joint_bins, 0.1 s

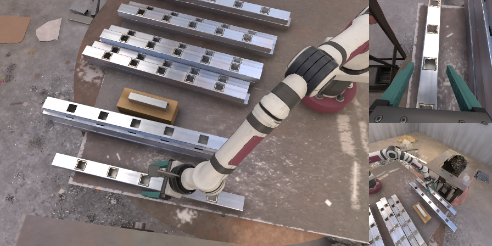R joints 42 65 66 -69 45 -94, 366 -499 44, -7 -64 -77, -99 10 1, 68. Camera 513 -358 815, -39 -8 -92, -13 99 -3

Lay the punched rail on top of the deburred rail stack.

128 128 128 128 128 128 216
